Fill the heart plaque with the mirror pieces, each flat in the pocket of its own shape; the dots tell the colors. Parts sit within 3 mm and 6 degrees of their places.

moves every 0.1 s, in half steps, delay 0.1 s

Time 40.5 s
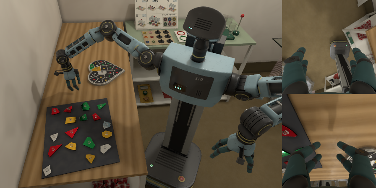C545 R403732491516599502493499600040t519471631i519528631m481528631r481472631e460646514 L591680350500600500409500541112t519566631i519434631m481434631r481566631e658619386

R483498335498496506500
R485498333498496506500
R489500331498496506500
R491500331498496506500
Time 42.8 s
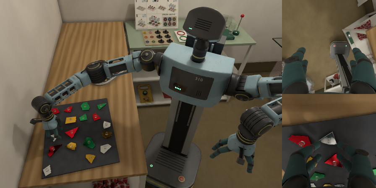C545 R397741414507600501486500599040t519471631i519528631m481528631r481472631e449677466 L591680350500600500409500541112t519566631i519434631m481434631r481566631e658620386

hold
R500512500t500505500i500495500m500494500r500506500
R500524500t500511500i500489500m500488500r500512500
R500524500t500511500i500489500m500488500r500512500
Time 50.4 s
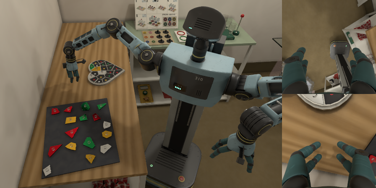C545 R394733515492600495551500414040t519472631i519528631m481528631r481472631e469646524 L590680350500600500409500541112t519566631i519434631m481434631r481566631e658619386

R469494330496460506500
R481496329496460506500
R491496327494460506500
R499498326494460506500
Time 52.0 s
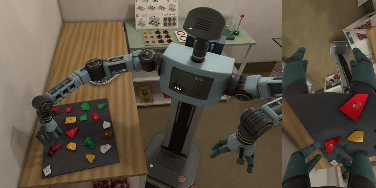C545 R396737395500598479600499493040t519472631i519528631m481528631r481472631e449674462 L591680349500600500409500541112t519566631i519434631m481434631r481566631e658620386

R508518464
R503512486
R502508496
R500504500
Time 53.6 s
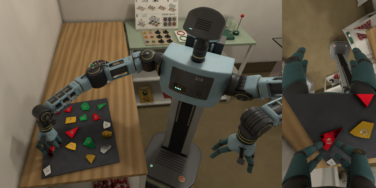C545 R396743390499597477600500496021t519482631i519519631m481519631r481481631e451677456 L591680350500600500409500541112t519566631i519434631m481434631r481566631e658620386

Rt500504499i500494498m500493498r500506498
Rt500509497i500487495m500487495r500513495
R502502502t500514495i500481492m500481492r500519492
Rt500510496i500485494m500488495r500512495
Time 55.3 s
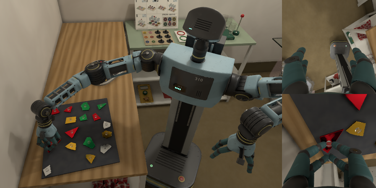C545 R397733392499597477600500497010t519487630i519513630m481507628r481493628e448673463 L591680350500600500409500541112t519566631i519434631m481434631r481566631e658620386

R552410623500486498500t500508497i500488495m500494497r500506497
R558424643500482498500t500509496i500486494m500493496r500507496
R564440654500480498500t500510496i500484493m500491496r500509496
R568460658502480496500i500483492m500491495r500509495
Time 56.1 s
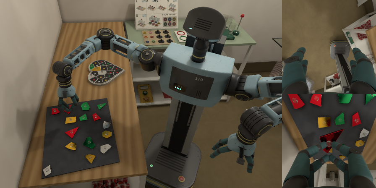C545 R417713441502597478599502516009t519488630i519513630m481505628r481494627e462651518 L591680350500600500409500541112t519566631i519434631m481434631r481566631e658620386

R566554658500482496500
R566562654502482498500e598474573
R562566646502482498500e591486561
R554560623500484498500e576496546
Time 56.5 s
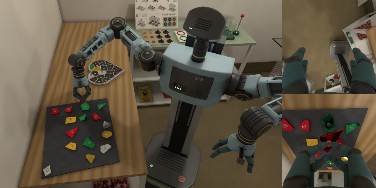C545 R428723468505597478596501527009t519488630i519513630m481505628r481494627e479646532 L591680350500600500409500541112t519566631i519434631m481434631r481566631e658620386

R543550598500488498500e558496531
R529532566e537498518
R516516537502496498500
R507504516
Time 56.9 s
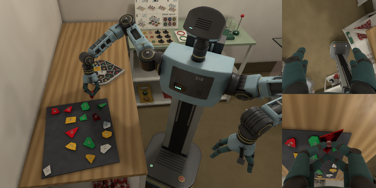C545 R435731484507597478594500533009t519488630i519513630m481505628r481494627e487645536 L591680350500600500409500541112t519566631i519434631m481434631r481566631e658619386

Rt500507498i500488495m500496498r500504498
Rt500504500i500493498m500500501r500500501
Rt500504499
hold
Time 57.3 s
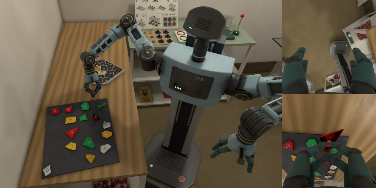C545 R435731485508597479594500534010t519487631i519513630m481506628r481493628e488645536 L591680350500600500409500541112t519566631i519434631m481434631r481566631e658619386

Ri500492497m500499499
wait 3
R502500500
hold
hold
R500498500
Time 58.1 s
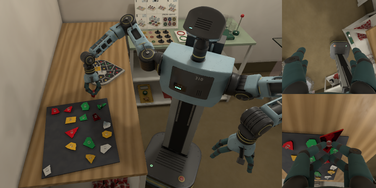C545 R435732485508597479594499533010t519487631i519514631m481507628r481493629e487645536 L591680350500600500409500541112t519566631i519434631m481434631r481566631e658619386

hold
hold
B500500497
B500500487
B501500472
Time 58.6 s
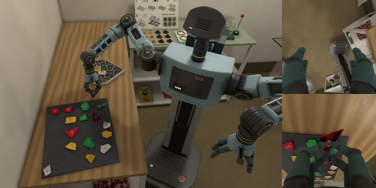C545 R435731487508597479595500532010t519487631i519514631m481507628r481493629e488645538 L589680349500600500409500542112t519566631i519434631m481434631r481566631e657619384

B501501458
B501501447
B501501438
B501501431
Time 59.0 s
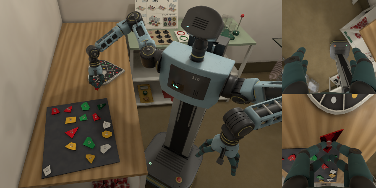C545 R440731508504597478599499517010t519487631i519514631m481507628r481493629e500645550 L571680348500600500417500556112t519566631i519434631m481434631r481566631e643619372

B501501428
B501501428
B501501432
B501501438
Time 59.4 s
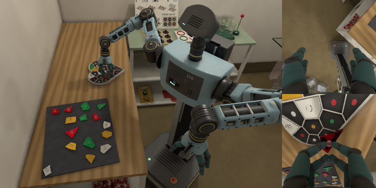C545 R451732533500597477600499498010t519487631i519514631m481507628r481493629e515645561 L548680351500600500429500570112t519566631i519434631m481434631r481566631e627619362

B501501447
B501500459
B501500473
B501500488
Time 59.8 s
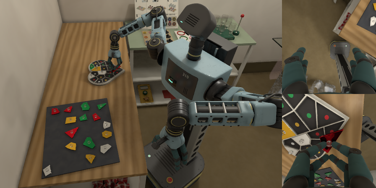C545 R461731550497597477599500483010t519487631i519514631m481507628r481493629e531645569 L532680356500600500440500580112t519566631i519434631m481434631r481566631e609619355

hold
hold
hold
hold
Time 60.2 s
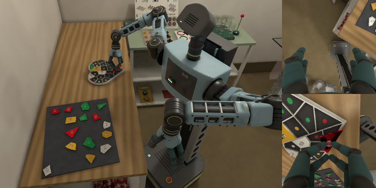C545 R462731551496597478598500482010t519487631i519514631m481507628r481493629e533645569 L530680356500600500441500581112t519566631i519434631m481434631r481566631e606619354

hold
R504510500
R506522500
R508532498
R508532498
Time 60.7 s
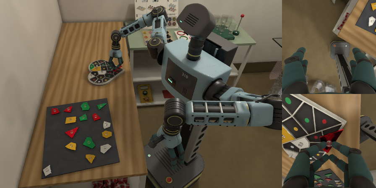C545 R463734551496597478598499482010t519487631i519514631m481507628r481493629e532646570 L530680356500600500441500581112t519566631i519434631m481434631r481566631e607619354

R506526500
R504516500
hold
hold
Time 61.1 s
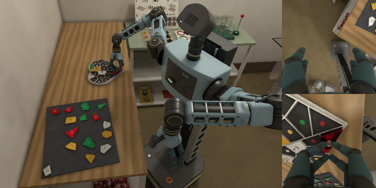C545 R463738551497597478598499482010t519487631i519514631m481507628r481493629e531647570 L530680356500600500441500581112t519566631i519434631m481434631r481566631e607619354

hold
R502504500500502502500
R502508500500504502500
R502512500
R502512500
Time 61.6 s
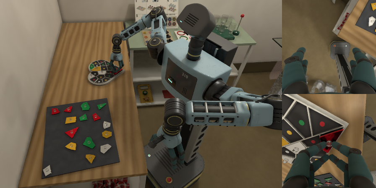C545 R463739551496597478598500481010t519487631i519514631m481507628r481493629e531647570 L530680356500600500441500581112t519566631i519434631m481434631r481566631e607619354

R502512500
R502510500
R502508500
hold
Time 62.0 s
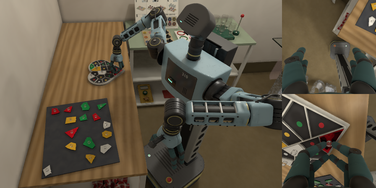C545 R463742551495597478598500481010t519487631i519514630m481507628r481493629e530647570 L530680356500600500441500581112t519566631i519434631m481434631r481566631e607619354

R502502500t500506498i500490496m500497499r500503498
Rt500507497i500488495m500495498r500505497
Rt500508497i500486494m500493497r500507497
Rt500510496i500484493m500492496r500508496
Rt500505498i500492497m500496498r500504498
R502498500t500499500i500501500m500501500r500499500
R502496500t500497500i500503500m500503500r500497500
R502492500t500496500i500504500m500505500r500496500
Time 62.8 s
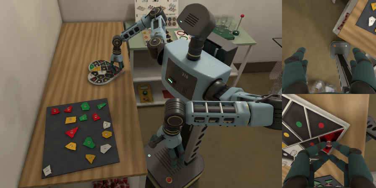C545 R463742551495597478598500481011t519486630i519514630m481507628r481493628e530647570 L530680356500600500441500581112t519566631i519434631m481434631r481566631e607619354

R502486500t500490500i500511500m500513501r500488501
R502478500t500487500i500512500m500517502r500483502e510498499
R502472496m500515502r500484502e512498499
R500466492t500494501i500506501m500510502r500489502e514496499
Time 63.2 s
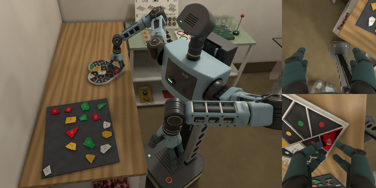C545 R463739551495597478598500481033t519475630i519524630m481520630r481480630e531647570 L530680356500600500441500581112t519566631i519434631m481434631r481566631e607619354

R499468476502500500500m500506501
R497472452502498500500
R494480420r500498500
R492486387502496498500
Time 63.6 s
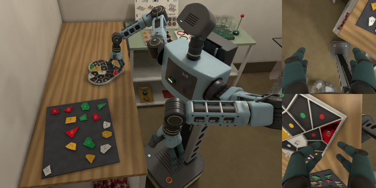C545 R463734545495598479598501481041t519471631i519529631m481527631r481473631e532645569 L530680356500600500441500581112t519566631i519434631m481434631r481566631e607619354

R489490361504496498500e436500501
R490492345504496498500e418514500
R491494339504496500500
R493496335502494500500
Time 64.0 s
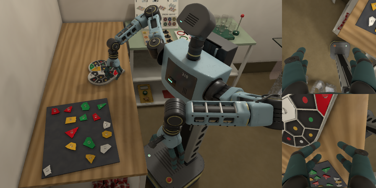C545 R461732522497598482599500483041t519471631i519529631m481528631r481471631e522644569 L530680356500600500441500581112t519566631i519434631m481434631r481566631e607619354

R493498335502494500500
R495498335502496500500
R497498336502496500500
R499498336502496500500
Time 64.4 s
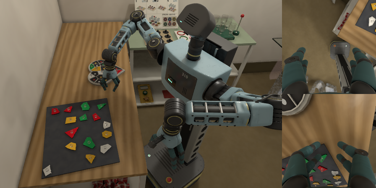C545 R459732493498599484599500486041t519471631i519529631m481528631r481471631e500652565 L530680356500600500441500581112t519566631i519434631m481434631r481566631e607619354

R501500336502496500500
R501500336502496500500
R503498334504496500500e391572362
R505498334504494502500
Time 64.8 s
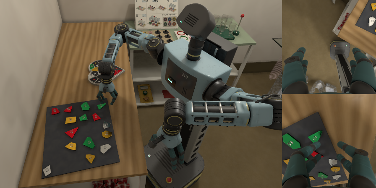C545 R458732461499599487599499489041t519471631i519529631m481528631r481471631e472669543 L530680356500600500441500581112t519566631i519434631m481434631r481566631e607619354

R507498336504494502500
R509500336504494502500
R511500336
R513500336502496502500
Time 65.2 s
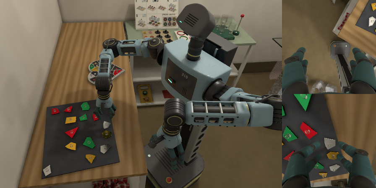C545 R459732433500600490600500492041t519471631i519529631m481528631r481471631e461677514 L530680356500600500441500581112t519566631i519434631m481434631r481566631e607619354

R512508340502496500500
R512522344502494502500
R511534362502494502500
R510534386
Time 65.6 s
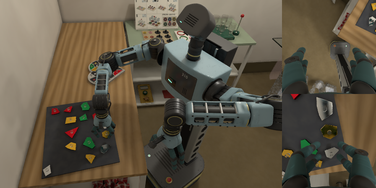C545 R461735408500600493600499495041t519471631i519529631m481528631r481471631e461679492 L530680356500600500441500581112t519566631i519434631m481434631r481566631e607619354

R506528420500498502500
R503522452
R499516480
R496512494
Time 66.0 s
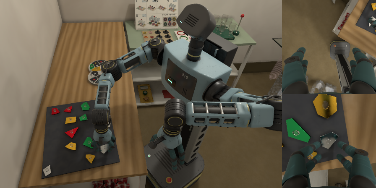C545 R462739394500600494600500496041t519471631i519529631m481528631r481471631e467681475 L531680356500600500441500581112t519566631i519434631m481434631r481566631e607619354

hold
R498504502
hold
R500500504
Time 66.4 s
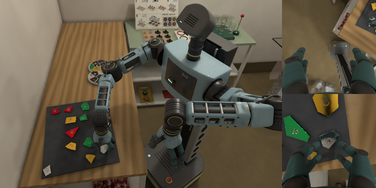C545 R462741393500600493600500496041t519471631i519529631m481528631r481471631e468681474 L530680356500600500441500581112t519566631i519434631m481434631r481566631e607619354

hold
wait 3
R500498506
hold
hold
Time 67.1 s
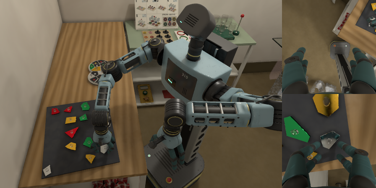C545 R462741394500600493600500496041t519471631i519529631m481528631r481471631e468681474 L530680356500600500441500581112t519566631i519434631m481434631r481566631e607619354

hold
hold
R502514502t500513499i500487499m500489500r500512500
R502526502
R502526502t500513500i500487500m500488500r500512500
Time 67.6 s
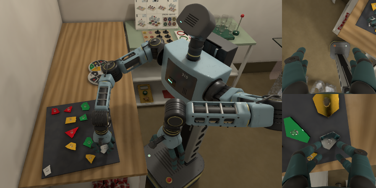C545 R462742394500600493600500496030t519478631i519523631m481524631r481476631e468681474 L530680356500600500441500581112t519566631i519434631m481434631r481566631e607619354

R500516502t500505500i500492500m500491500r500509500
Rt500504499i500494498m500494498r500506498
Rt500508497i500488495m500488495r500512495
Rt500512495i500482492m500483492r500517492
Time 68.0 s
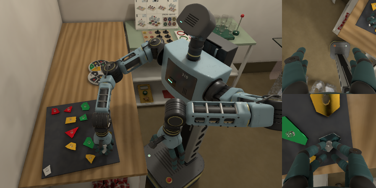C545 R462745394500600493600500496011t519487630i519514630m481511629r481489629e468683474 L531680356500600500441500581112t519566631i519434631m481434631r481566631e607619354

Ri500482492
Rt500511496i500482492
Rm500491496
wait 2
R500496504
R500486504
R500464508
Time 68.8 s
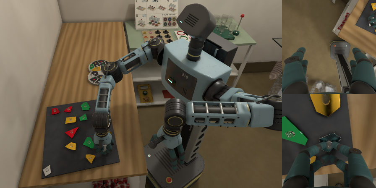C545 R462745394500600493600500496009t519488630i519513630m481506627r481494627e468683474 L530680356500600500441500581112t519566631i519434631m481434631r481566631e607619354

R497444514500504500500
R492436536500510500500
R483442563500518500500
R473452597500528500500
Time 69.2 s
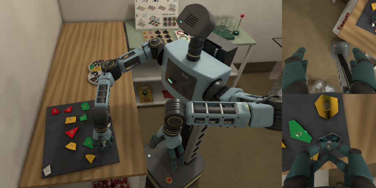C545 R461737396499600493600500494009t519488630i519513630m481506627r481494627e466680477 L530680356500600500441500581112t519566631i519434631m481434631r481566631e607619354

R463460624500536500500e466482618
R458466646500542498500
R456470658502546498500
R455476662502548498500
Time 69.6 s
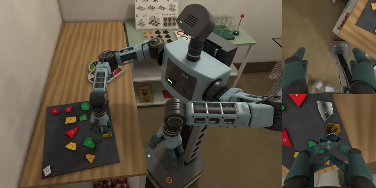C545 R454729418497600492596501472009t519488630i519513630m481506627r481494627e460676503 L530680356500600500441500581112t519566631i519434631m481434631r481566631e607620354

R455480664502548498500
R457484664502548498500
R457488664502548498500
R457492666502548498500
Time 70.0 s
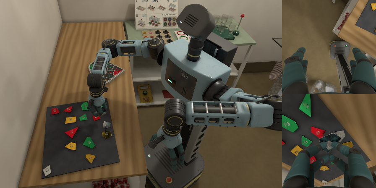C545 R448726443496600493586500449009t519488630i519513630m481506627r481494627e462674522 L530680356500600500441500581112t519566631i519434631m481434631r481566631e607620354

R457496666502548498500
R457500666502548498500
R457502666502548500500
R457506666502548500500
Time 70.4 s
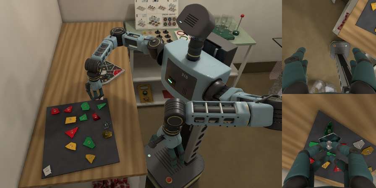C545 R440725471495600494568499426009t519488630i519513630m481506627r481494627e473667545 L530680356500600500441500581112t519566631i519434631m481434631r481566631e607620354

R459510666502548500500
R459512664502548500500
R461514664502548500500
R461516664502548500500e552472533
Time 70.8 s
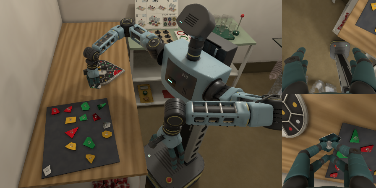C545 R432727500494600496544499410009t519488630i519513630m481506627r481494627e486659558 L530680356500600500441500581112t519566631i519434631m481434631r481566631e607620354

R461516664502548500500e543480524
R463522660502546500500e533490518
R466530652502544500500
R471534629502538502500
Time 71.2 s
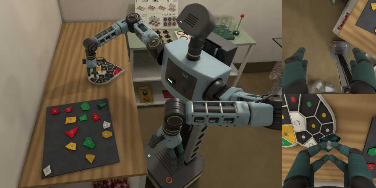C545 R424731532494600498513499401009t519488630i519513630m481506627r481494627e495655563 L530680356500600500441500581112t519566631i519434631m481434631r481566631e607620354

R479536601502530502500
R487530565502520502500
R494524536
R497516514
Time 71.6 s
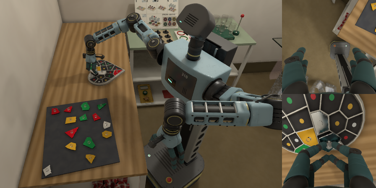C545 R420737549493600500496499400009t519488630i519513630m481506627r481494627e494655563 L530680356500600500441500581112t519566631i519434631m481434631r481566631e607619354

R500510504
R502504500
hold
hold
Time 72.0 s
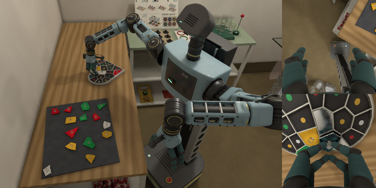C545 R420739550493600500495500400009t519488630i519513630m481506627r481494627e494655563 L530680356500600500441500581112t519566631i519434631m481434631r481566631e607619354

hold
hold
hold
R504498496
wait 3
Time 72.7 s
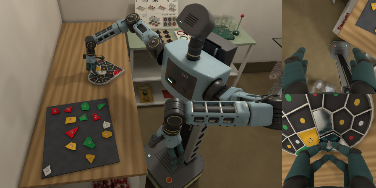C545 R420739549493600500496500400009t519488630i519513630m481506627r481494627e494655563 L530680356500600500441500581112t519566631i519434631m481434631r481566631e607619354

R504502500
R504508500
R504512498
R504512498
